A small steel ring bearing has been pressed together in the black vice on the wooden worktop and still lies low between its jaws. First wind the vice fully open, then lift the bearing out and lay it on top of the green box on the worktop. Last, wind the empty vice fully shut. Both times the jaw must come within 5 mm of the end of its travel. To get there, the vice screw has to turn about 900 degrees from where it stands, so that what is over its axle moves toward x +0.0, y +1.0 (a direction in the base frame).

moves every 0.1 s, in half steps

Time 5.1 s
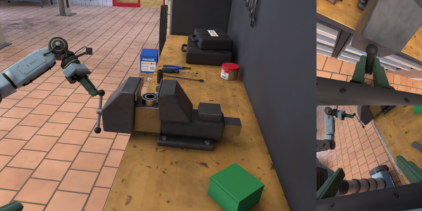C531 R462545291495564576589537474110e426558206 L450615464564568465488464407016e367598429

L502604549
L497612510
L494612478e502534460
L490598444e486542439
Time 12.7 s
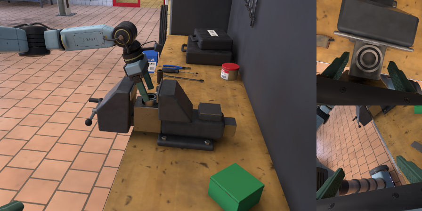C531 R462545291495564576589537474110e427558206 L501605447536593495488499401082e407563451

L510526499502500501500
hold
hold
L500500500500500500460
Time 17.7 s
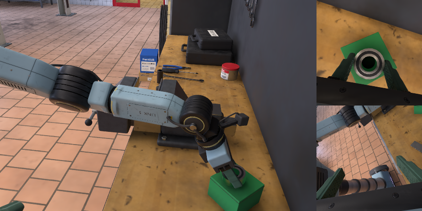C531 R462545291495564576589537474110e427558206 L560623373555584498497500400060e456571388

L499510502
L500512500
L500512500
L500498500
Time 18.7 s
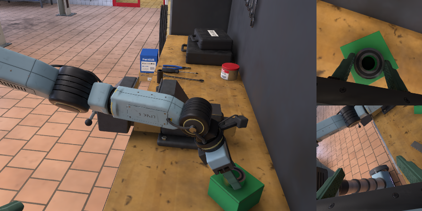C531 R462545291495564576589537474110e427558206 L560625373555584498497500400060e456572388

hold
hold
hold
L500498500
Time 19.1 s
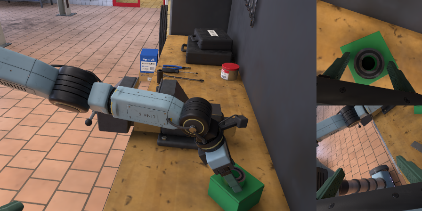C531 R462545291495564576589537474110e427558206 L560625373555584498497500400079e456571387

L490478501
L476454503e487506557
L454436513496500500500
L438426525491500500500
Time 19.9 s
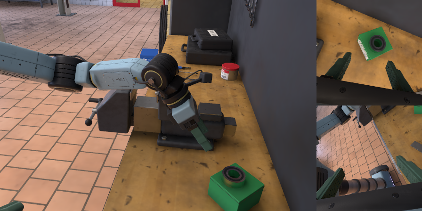C531 R462545291495564576589537474110e426558206 L538601385558580486496486401074e440575422

L418438566475502495500
L418440566475502495495
L417442571475500495500
L417444571478502495495e398448581
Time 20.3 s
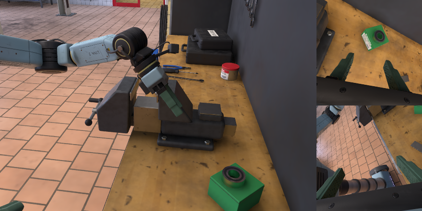C531 R462545291495564576589537474110e427558206 L520588399562574472494469405064e421569442

L431456555484502496500
L452470537489502499495e436442545
L467482527491500500500e451434535
L469484526494500499496e453446527
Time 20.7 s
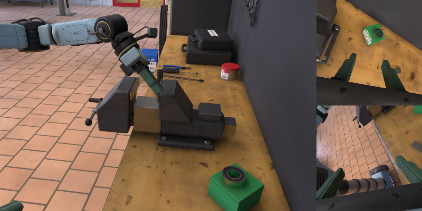C531 R462545291495564576589538474110e427558206 L508580408563569465492461408054e405556453

L468484526494502499500e461484513
L464482528494502499500e461532501
L452482537494502499500
L440482547493502501500
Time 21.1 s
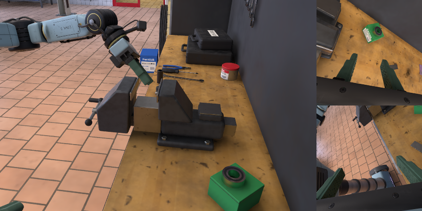C531 R462545291495564576589537474110e426558206 L500576414563567461490457410050e395561454

L431484555493502501500
L417490564496504500500
L405500569499504502500
L400512573501504503500
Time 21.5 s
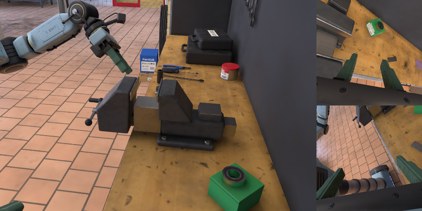C531 R462545291495564576589537474110e427558206 L482574428562565457488454412050e382575449

L406526576504504502500
L410538576505502503500
L414546578506500501500
L419554576504500500500
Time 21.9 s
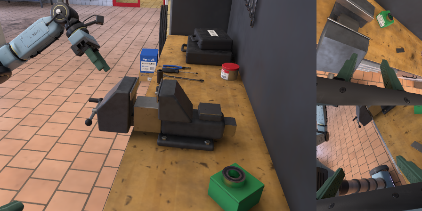C531 R462545291495564576589537474110e427558206 L462581444562567459487457411050e369584443

L422562576504500500500
L425568577505498498500
L428570577507498499500
L431572576507498499500
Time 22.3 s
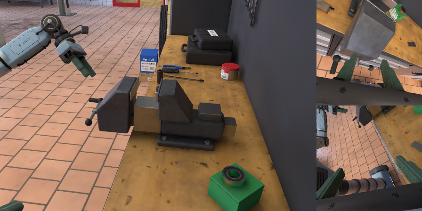C531 R462545291495564576589537474110e427558206 L446594461563568462487460409050e360588437

L433572575507496499500
L439574569505496498500
L457572554505498498500
L491562525
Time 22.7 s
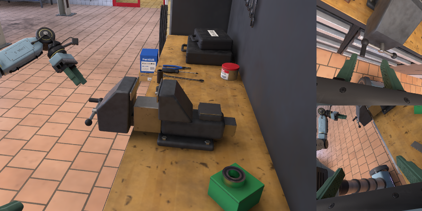C531 R462545291495564576589537474110e426558206 L433610476565568466488464407050e356589434

L513544501
L514520496
hold
hold
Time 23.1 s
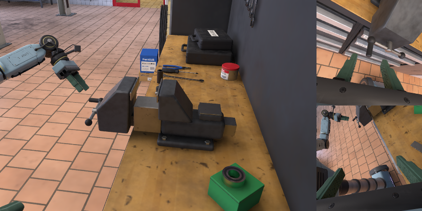C531 R462545291495564576589537474110e427558206 L435616476565568466488465407050e357590434

hold
L516516491
L534532484500500500483e519520490
L541540479
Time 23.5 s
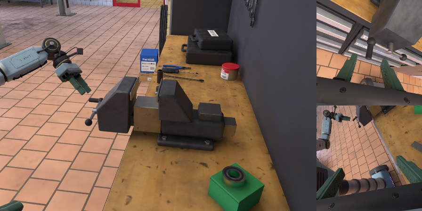C531 R462545291495564576589537474110e427558206 L439619474565568466489465407045e359592433

L541542479
L536538481
L529530484
L516516491
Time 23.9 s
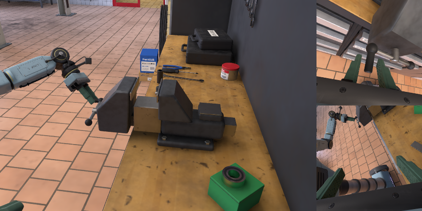C531 R462545291495564576589537474110e427558206 L447627470565568466489465407033e363595431

L504506497
hold
L500500500502500501467
hold
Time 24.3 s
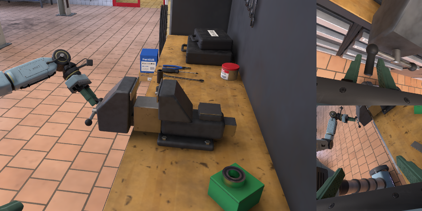C531 R462545291495564576589537474110e427558206 L447628470565569467489465407032e363596431

L500500500500500500500
hold
hold
hold
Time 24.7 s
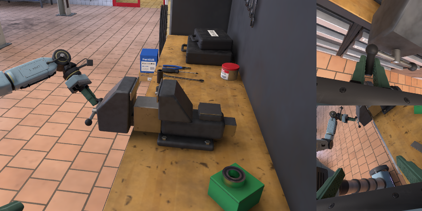C531 R462545291495564576589537474110e427558206 L447628470564569466488465407016e363596431

L499468497500498500495
L499436490
L496418461e478496495
L494422433
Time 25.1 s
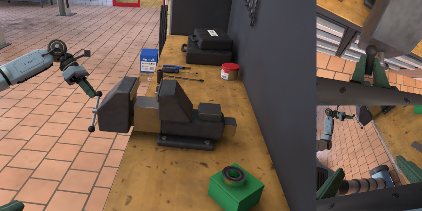C531 R462545292495564576589537474110e427558206 L447615464565569468489467406016e360595431

L490446403498500499500
L489482389
L489522389
L489556400e468538421
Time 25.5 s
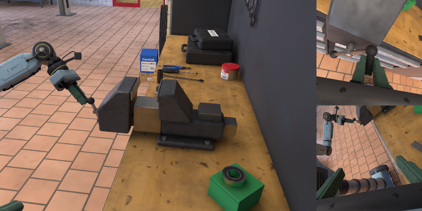C531 R462545291495564576589537474110e427558206 L444614442565569468489467406016e352599421

L493586425
L497604452
L500610491
L505610523
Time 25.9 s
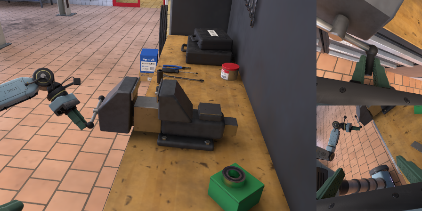C531 R462545291495564576589537474110e427558206 L444635437565568467489466407016e349605408

L508594559e542510519
L513572585e555502542
L514536606e558488564
L515496613e554474576
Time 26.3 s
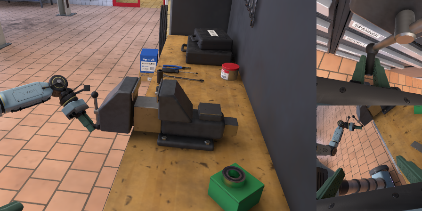C531 R462545291495564576589537474110e426558206 L447647456565568466488465407016e360605416

L514454606e545464575
L512424586e531460568
L508402555e511462550
L504390525e493470533
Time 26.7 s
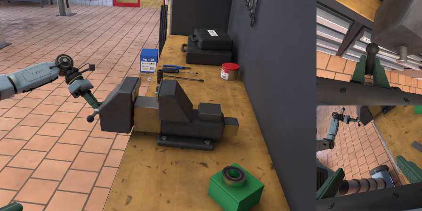C531 R462545291495564576589537474110e426558206 L449629469564569466489465407016e366597430

L500390488e479482513
L496398457e470494497
L494420424e463506475
L492448399e459518459
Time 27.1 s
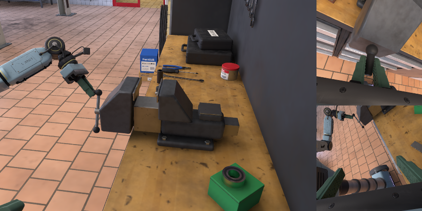C531 R462545292495564576589537474110e427558206 L448612458564569467489466406016e360596429

L489490387e459530441
L489530389
L490566406
L493592430
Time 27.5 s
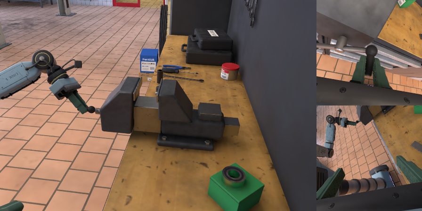C531 R462545291495564576589537474110e427558206 L446620437565569468489466406016e352602415

L498608467
L503612499
L506602538e530516496
L509586567e546508523
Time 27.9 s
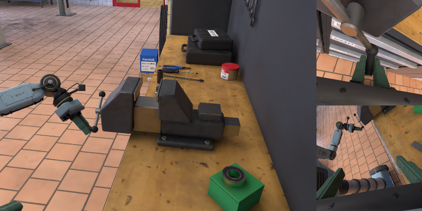C531 R462545291495564576589537474110e427558206 L447642441565568467488465407016e353606409

L513556596e553494552
L516524612e557482570
L515480613e551470576
L513444601e542460573
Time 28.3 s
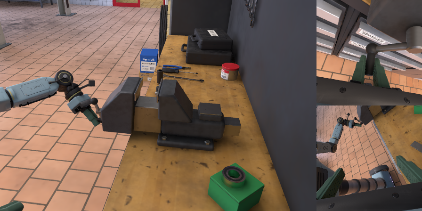C531 R462545291495564576589537474110e426558206 L450643463565568466489465407016e365603422

L510414577e523460561
L506396547e506464547
L503390511e488474525
L500388479e476484510
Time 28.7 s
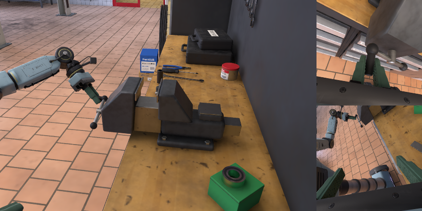C531 R462545291495564576589537474110e427558206 L451622468564569467489465407016e366596431

L496404445e467498489
L493428414e463512472
L489462391e460524453
L489502384e460532437
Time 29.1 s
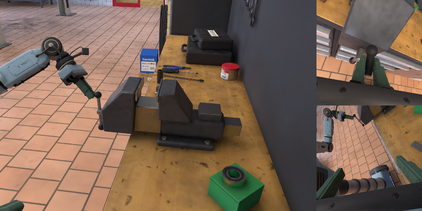C531 R462545292495564576589537474110e427558206 L449611449565569468489467406016e358598426

L489544396e463534427
L491572417e470534426
L495580451
L498572478
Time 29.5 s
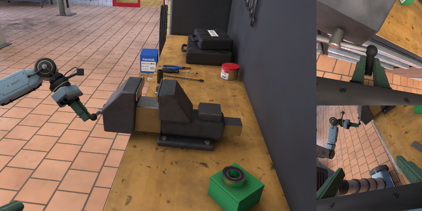C531 R462545292495564576589537474110e427558206 L448625435565569467489466407016e352604412

L499544493
L499518497
hold
hold
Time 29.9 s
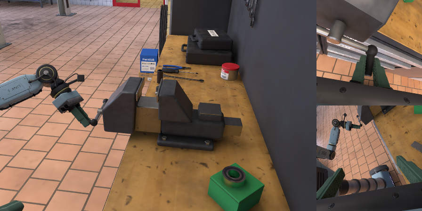C531 R462545291495564576589537474110e427558206 L448629435565569467489466407016e352605410

hold
L500532500
L502564508
L506582535
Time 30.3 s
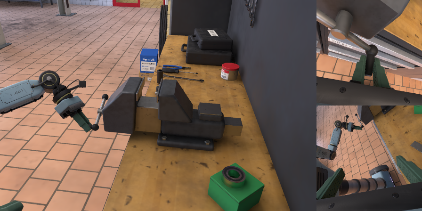C531 R462545291495564576589537474110e427558206 L448637437565568467488465407016e353606409

L509582562e541506521
L513558592e554496546
L514526611e557482566
L515486613e552470575
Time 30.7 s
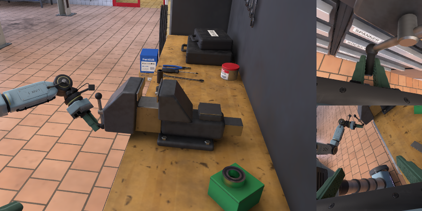C531 R462545291495564576589537474110e426558206 L451646457565568466489465407016e363605418

L514450604e543462572
L511416579e525460562
L507398550e508464548
L504390514e490474526
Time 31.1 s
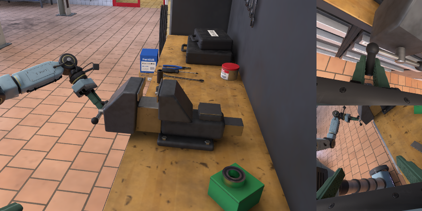C531 R462545291495564576589537474110e427558206 L453628469564569466489465407016e369598430

L500386484e478482511
L496402450e470496492
L493424418e465510476
L490458394e459524454
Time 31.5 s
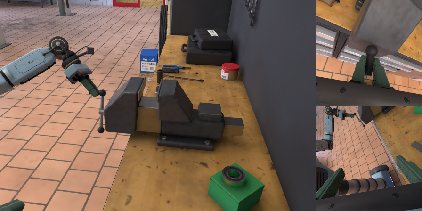C531 R462545292495564576589537474110e427558206 L452611456564569468489467406016e363597429

L487498383e459534438
L489542391
L492572411
L495596443
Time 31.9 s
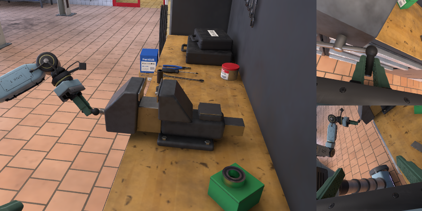C531 R462545292495564576589537474110e427558206 L450621436565569468489466406016e355604415

L498610471
L501610510
L506604542e534512501
L511580575e548504529
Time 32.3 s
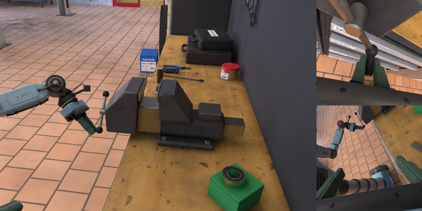C531 R462545291495564576589537474110e426558206 L451643441565568466488465407016e357607410

L514554599e555492553
L515512613e555478569
L514476611e551466574
L511436595e537460569
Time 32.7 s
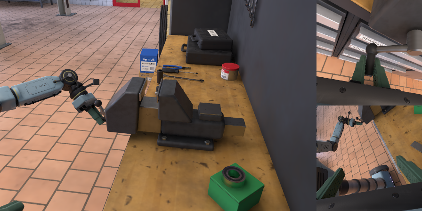C531 R462545291495564576589537474110e427558206 L454642463565568466489465407016e368603424

L509410571
L505394537
L502388505
L499394470e477492504
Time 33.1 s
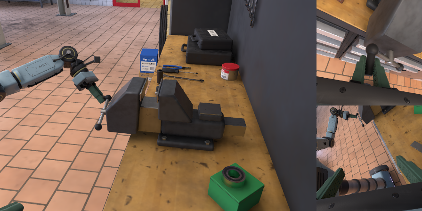C531 R462545291495564576589537474110e427558206 L455621467564569467489465407016e369596432

L494408440
L491436408
L488472390
L488514386
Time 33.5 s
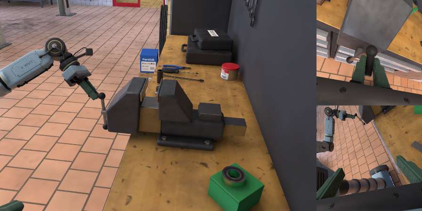C531 R462545291495564576589537474110e427558206 L453611448565569468489467406016e361599426

L489550396e466538424
L492580423e476538423
L496600450
L499612486
